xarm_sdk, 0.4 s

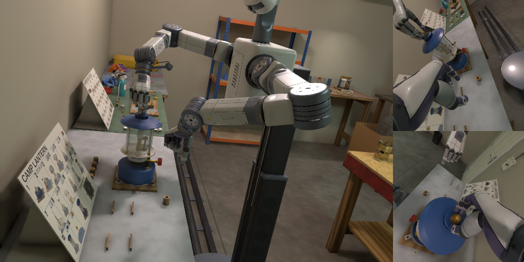R 476 3 1133, 0 -1 -100, 5 100 -1, 29, tips 15 25 124, 24 69 125, 6 69 125, -10 41 65, -21 40 59. L 344 277 1063, 0 0 -100, -27 96 0, 27, tips 15 -18 125, 15 -76 125, 6 -43 74, -10 -40 66, -21 -39 60. Base. Camera 506 1325 1538, -18 -93 -33, -98 14 15
right.set_servo_cartesian([475.6, 3.1, 1132.9, -179.5, 0.3, 177.1])
right.set_gripper_position(257)
right.move_thumb(14.8, 24.7, 124.5)
right.move_index(23.8, 68.6, 125.0)
right.move_middle(6.5, 69.0, 125.3)
right.move_ring(-10.3, 40.7, 65.3)
right.move_little(-21.3, 39.8, 58.6)
left.set_servo_cartesian([344.0, 277.0, 1062.5, -179.8, 0.2, -164.6])
left.set_gripper_position(238)
left.move_thumb(15.4, -17.8, 124.6)
left.move_index(15.3, -76.0, 125.2)
left.move_middle(6.3, -43.4, 74.3)
left.move_ring(-9.9, -40.3, 66.2)
left.move_little(-21.5, -39.0, 59.7)
base.move(0.0, 0.0, 0.0)

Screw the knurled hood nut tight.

right.set_servo_cartesian([475.4, 3.6, 1132.8, -179.4, 0.1, 222.0])
right.set_gripper_position(258)
right.move_thumb(14.3, 24.5, 124.4)
right.move_index(23.3, 69.2, 125.1)
right.move_middle(6.5, 68.8, 125.3)
right.move_ring(-10.3, 40.7, 65.5)
right.move_little(-21.4, 38.8, 59.5)
left.set_servo_cartesian([344.3, 277.2, 1062.3, -179.8, 0.2, -164.6])
left.set_gripper_position(237)
left.move_thumb(15.5, -18.5, 124.7)
left.move_index(15.2, -75.8, 125.3)
left.move_middle(6.3, -43.4, 74.0)
left.move_ring(-9.9, -40.3, 66.5)
left.move_little(-21.4, -39.0, 59.9)
base.move(0.0, -0.1, 0.0)
